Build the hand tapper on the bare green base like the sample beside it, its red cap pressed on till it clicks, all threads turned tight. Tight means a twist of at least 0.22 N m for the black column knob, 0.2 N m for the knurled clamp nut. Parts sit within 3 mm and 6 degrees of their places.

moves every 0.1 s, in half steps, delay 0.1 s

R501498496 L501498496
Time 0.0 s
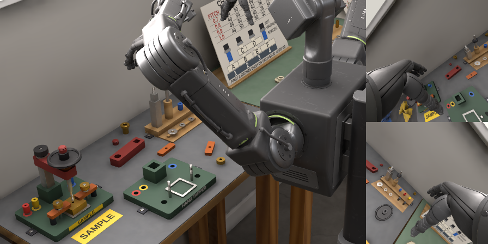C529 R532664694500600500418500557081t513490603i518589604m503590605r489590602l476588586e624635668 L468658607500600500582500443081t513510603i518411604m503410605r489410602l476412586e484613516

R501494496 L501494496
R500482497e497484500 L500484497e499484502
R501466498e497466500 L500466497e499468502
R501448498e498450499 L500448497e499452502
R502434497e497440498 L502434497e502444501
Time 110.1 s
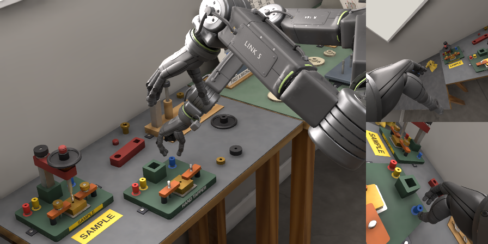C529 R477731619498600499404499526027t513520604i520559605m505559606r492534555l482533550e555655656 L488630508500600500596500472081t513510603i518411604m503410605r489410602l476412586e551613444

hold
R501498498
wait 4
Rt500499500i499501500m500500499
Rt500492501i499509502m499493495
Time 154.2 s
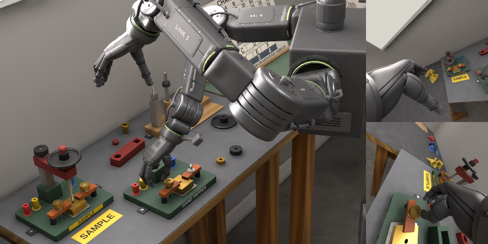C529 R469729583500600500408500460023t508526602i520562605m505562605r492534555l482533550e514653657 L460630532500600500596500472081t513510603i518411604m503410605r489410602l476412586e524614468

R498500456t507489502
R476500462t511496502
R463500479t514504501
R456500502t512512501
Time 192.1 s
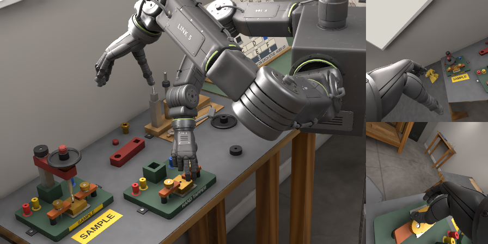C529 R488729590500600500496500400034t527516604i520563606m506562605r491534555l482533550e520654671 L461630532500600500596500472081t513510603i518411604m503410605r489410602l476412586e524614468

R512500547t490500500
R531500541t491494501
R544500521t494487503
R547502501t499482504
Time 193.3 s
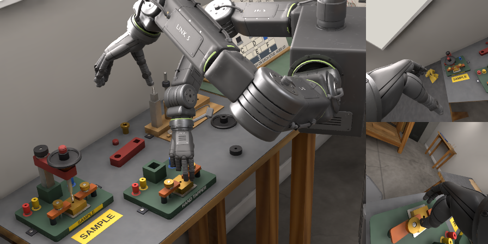C529 R487729589500600500497500400040t507511604i520563606m506562605r491534555l482533550e520654671 L461630532500600500596500472081t513510603i518411604m503410605r489410602l476412586e524614468

R518504549
R537504541t515495499
R548502519t514497499
R548498494t507504500
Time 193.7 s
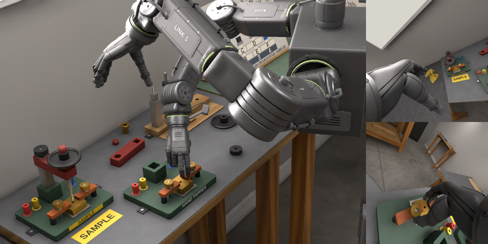C529 R487730596500600500497500400044t521506605i520563606m506562605r491534555l482533550e523655675 L460630532500600500596500472081t513510603i518411604m503410605r489410602l476412586e524614468

R532498471t493507501
R514500458t488507501
R494502458
R478500466t492503500
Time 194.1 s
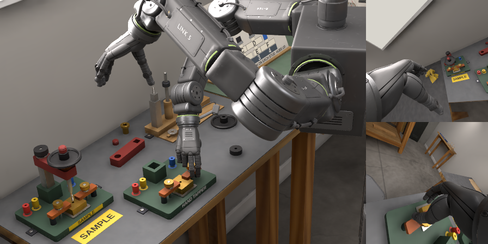C529 R492730593500600500496500400038t521513605i520563606m506562605r491534555l482533550e523653675 L461630532500600500596500472081t513510603i518411604m503410605r489410602l476412586e524614468

R464498488e487510477
R456498509t491502499e494514488
R465500529t490500499e507512508
R486500545t490497500e518508526
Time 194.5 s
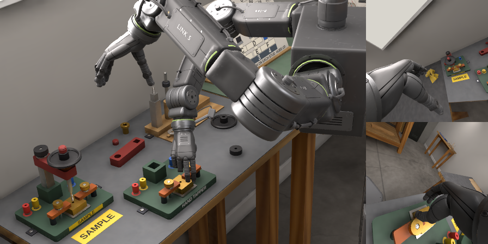C529 R488730589500600500496500400030t518520604i520563606m506562605r491534555l482533550e520654671 L461630532500600500596500472081t513510603i518411604m503410605r489410602l476412586e524614468

R512500547t494496500e523500535
R530500540t498497500e523496535
R531500531t501497500e521496531
R522504527t504498501e517502523
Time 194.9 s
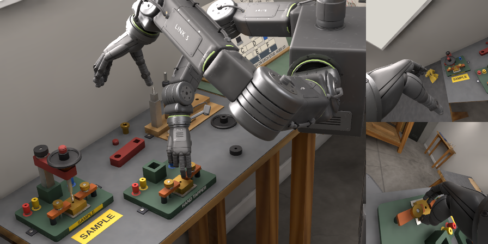C529 R487730596500600500496500400033t506517604i520563606m506562605r491534555l482533550e523655675 L460630532500600500596500472081t513510603i518411604m503410605r489410602l476412586e524614468

R511504521t506499501e510506513
Rt505501501e505502506
Rt503501500
hold
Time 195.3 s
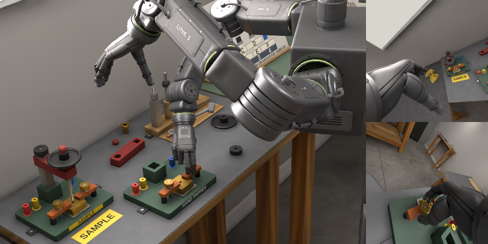C529 R490731599500600500496500400036t511515605i520563606m506562605r491534555l482533550e525655678 L461630532500600500596500472081t513510603i518411604m503410605r489410602l476412586e524614468

hold
hold
R502496491
R503494482
R514494475
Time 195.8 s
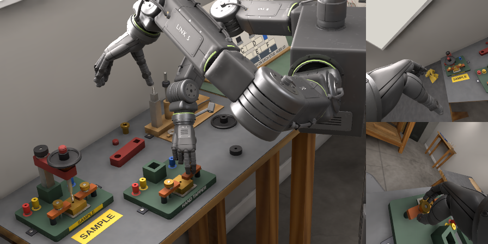C529 R490731599500600500496500400035t513516605i520563606m506562605r491534555l482533550e525655678 L461630532500600500596500472081t513510603i518411604m503410605r489410602l476412586e524614468

R525494471
R524496463t500502500
R515498454t502506500
R497498455t502510500
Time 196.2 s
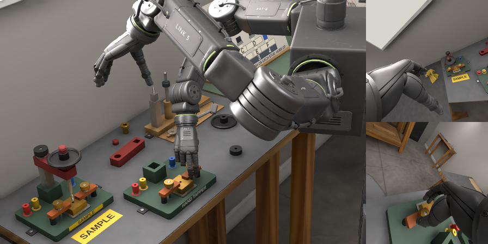C529 R492730596500600500496500400042t511508605i520563606m506562605r491534555l482533550e524653676 L460630532500600500596500472081t513510603i518411604m503410605r489410602l476412586e524614468

R478498460t499514499
R458498483t496515499
R451500508t493510498
R467502530t495503499e507514508
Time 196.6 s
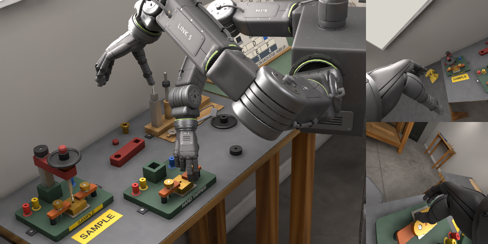C529 R490730589500600500496500400031t516519604i520563606m506562605r491534555l482533550e520654671 L461630532500600500596500472081t513510603i518411604m503410605r489410602l476412586e524614468

R494500544t499497500e516502525
R519498545t500494501e522494534
R535498534t501494501e522490534
R542500514t503493501e513492520
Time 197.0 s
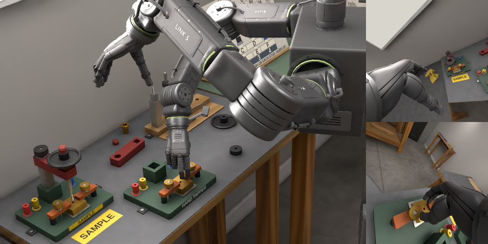C529 R486730594500600500496500400029t510522603i520563606m506562605r491534555l482533550e522655674 L460630532500600500596500472081t513510603i518411604m503410605r489410602l476412586e524614468

R545500494t506494501e504488508
R535500474t508498501e490490487
R520500457t509503501
R498500453t507508500
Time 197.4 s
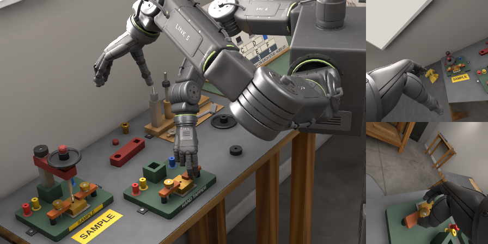C529 R491730596500600500496500400042t510508605i520563606m506562605r491534555l482533550e524653676 L461630532500600500596500472081t513510603i518411604m503410605r489410602l476412586e524614468

R477498457t503512500
R455498470t499513499
R441498488t496510499
R452500516t495504499
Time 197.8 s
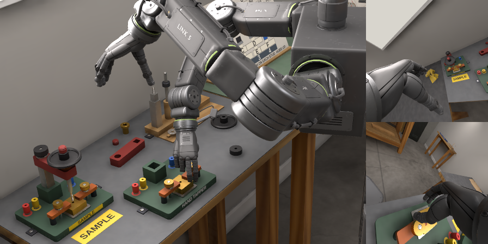C529 R489730589500600500496500400034t520517605i520563606m506562605r491534555l482533550e520654671 L461630532500600500596500472081t513510603i518411604m503410605r489410602l476412586e524614468

R477500540t495499500
R507500550t496496501e522502534
R526498548e524494538
R536498535t499498500e520488533
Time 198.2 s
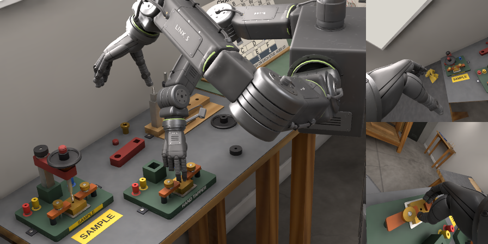C529 R484730593500600500496500400032t513518604i520563606m506562605r491534555l482533550e521657672 L460630532500600500596500472081t513510603i518411604m503410605r489410602l476412586e524614468

R538498519e515488524
R542500502t502499500e507488513
R542500484t504500500e500488503
R534500468t506502500e490492487
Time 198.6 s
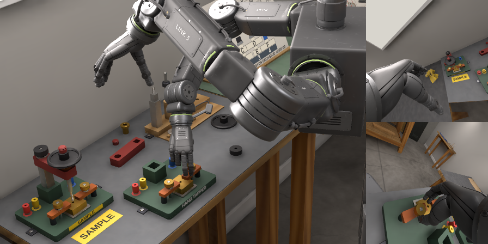C529 R488730597500600500496500400036t508514604i520563606m506562605r491534555l482533550e524655676 L460630532500600500596500472081t513510603i518411604m503410605r489410602l476412586e524614468

R521498456t508506500e481496473
R496498452t507511500e477502465
R476498456t503514499e478512463
R453500469t498513499e481518465
